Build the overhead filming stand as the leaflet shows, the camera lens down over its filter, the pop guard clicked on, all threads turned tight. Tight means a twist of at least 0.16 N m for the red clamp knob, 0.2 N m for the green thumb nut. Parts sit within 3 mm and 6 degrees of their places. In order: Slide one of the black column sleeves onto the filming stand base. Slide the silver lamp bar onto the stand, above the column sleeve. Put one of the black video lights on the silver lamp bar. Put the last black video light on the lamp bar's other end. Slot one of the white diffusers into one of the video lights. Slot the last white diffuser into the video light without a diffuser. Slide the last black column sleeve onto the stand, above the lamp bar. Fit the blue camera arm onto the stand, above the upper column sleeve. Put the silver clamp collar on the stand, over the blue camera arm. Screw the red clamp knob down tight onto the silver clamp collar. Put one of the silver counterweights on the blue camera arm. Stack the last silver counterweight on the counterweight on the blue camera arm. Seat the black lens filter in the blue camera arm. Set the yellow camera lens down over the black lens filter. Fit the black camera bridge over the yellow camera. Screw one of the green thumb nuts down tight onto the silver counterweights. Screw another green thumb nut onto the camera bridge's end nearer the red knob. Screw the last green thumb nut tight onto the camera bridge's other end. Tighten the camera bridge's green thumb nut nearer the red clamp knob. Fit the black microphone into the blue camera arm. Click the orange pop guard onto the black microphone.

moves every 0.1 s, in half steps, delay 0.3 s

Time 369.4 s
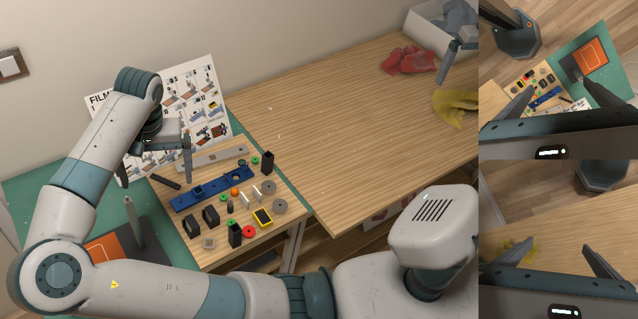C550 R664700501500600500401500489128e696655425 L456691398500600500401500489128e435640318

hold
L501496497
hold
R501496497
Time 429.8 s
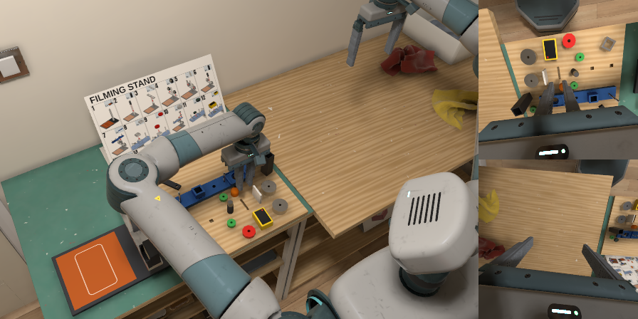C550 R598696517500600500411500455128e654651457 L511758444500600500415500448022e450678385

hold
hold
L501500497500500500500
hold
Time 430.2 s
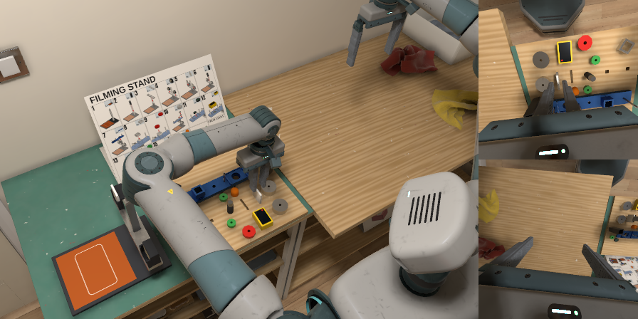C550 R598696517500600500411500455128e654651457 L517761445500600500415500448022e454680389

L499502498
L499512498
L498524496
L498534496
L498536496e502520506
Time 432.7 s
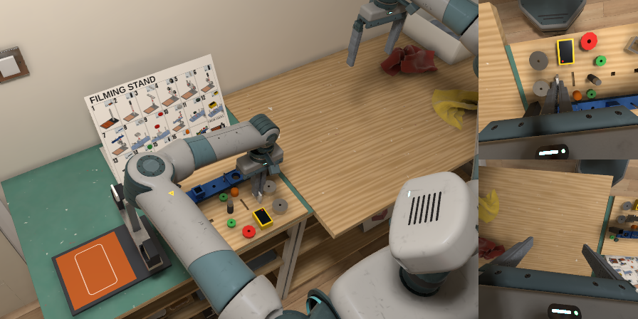C550 R598696517500600500410500455128e654651457 L517767445500600500414500448005e454683390

L443416446
L425420429e437456422
L413430421e430462408
L409436416e431468401
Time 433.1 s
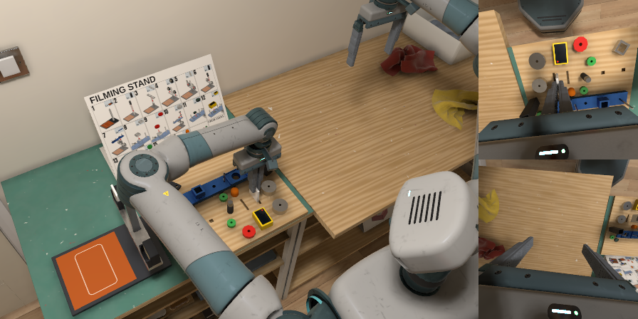C550 R598696517500600500411500455128e654651457 L512756441500600501415500448005e449677384

L406442413e433476396
L404446410e434482387
L404448408
L404452408
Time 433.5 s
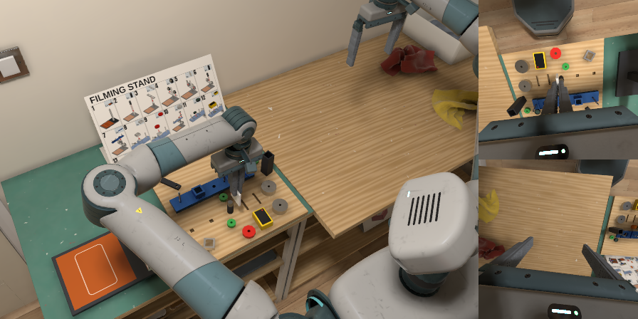C550 R598696517500600500411500455128e654651457 L497745427500600501415500448005e436671367

L402454409
L402454409
L402456409
L402456409e470508376
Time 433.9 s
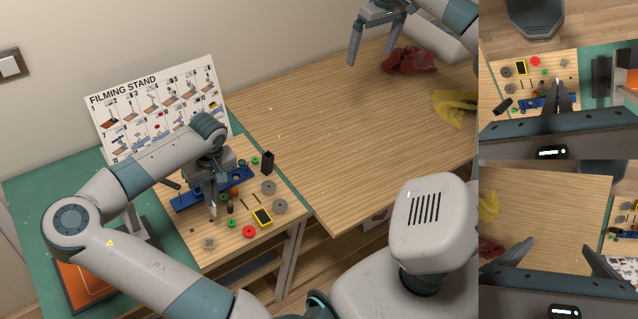C550 R598696517500600500411500455128e654651457 L480737412500600501414500448005e426669345

L402458409e477510377
L402462409498502501500e483514381
L406472413
L415484420
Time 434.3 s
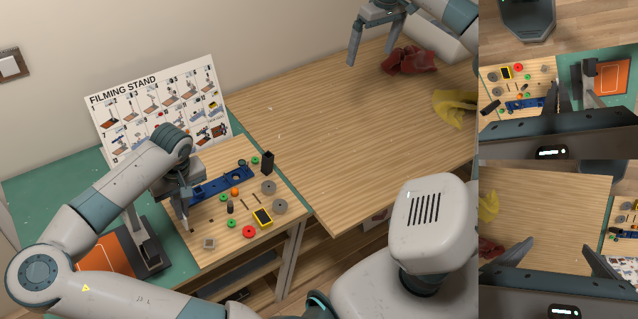C550 R598696517500600500410500455128e654651457 L463729397500600501414501448005e420671323

L433496437
L454502456
L476502478
L492500490
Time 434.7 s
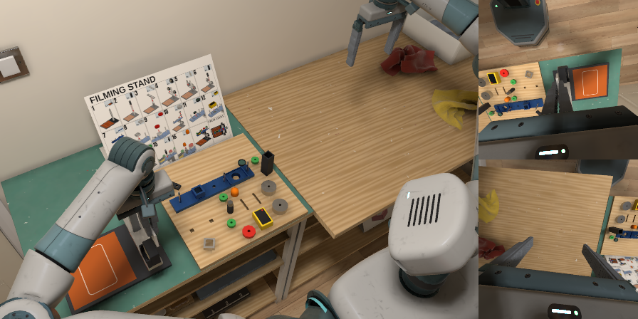C550 R598695517500600500411500455128e654651457 L448726383500600501414501449005e418675304

hold
hold
hold
hold
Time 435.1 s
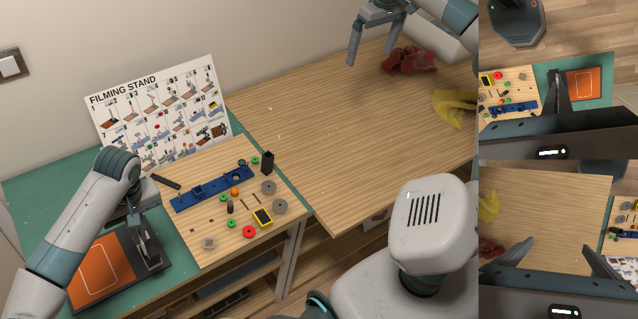C550 R598696517500600500410500455128e654651457 L444726380500600500414500449005e418677301

hold
L504498498
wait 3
L504508498
L504516498500498500500
L504520498
L504520498
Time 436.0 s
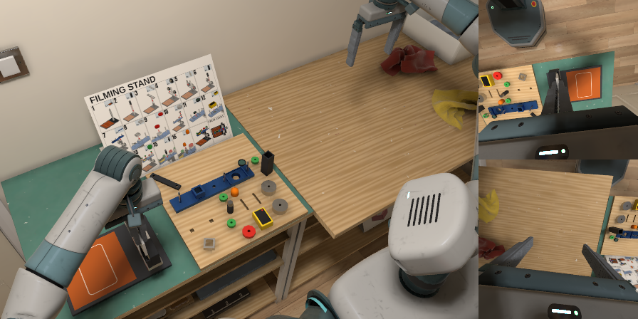C550 R598696517500600500411500455128e654651457 L445727380500600500414500449005e418677301

L502520499
L502522499
L502530499
L501540497
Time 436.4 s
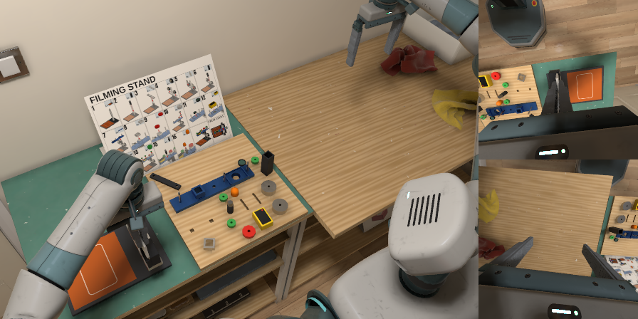C550 R598696517500600500410500455128e654651457 L445731381500600500415500448005e418678301

L501540497
L501534497
L502520499
hold
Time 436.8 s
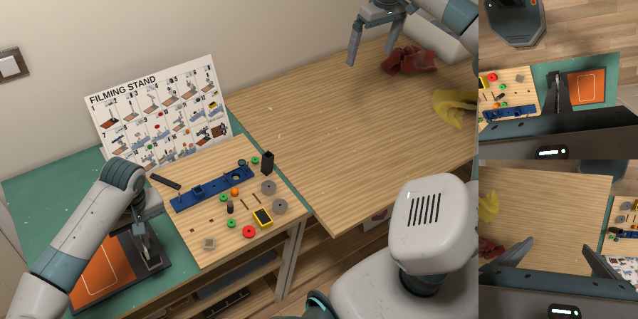C550 R598696517500600500411500455128e654651457 L445737381500600500415500448005e417681301

L502500499
hold
hold
L501498497502500499513
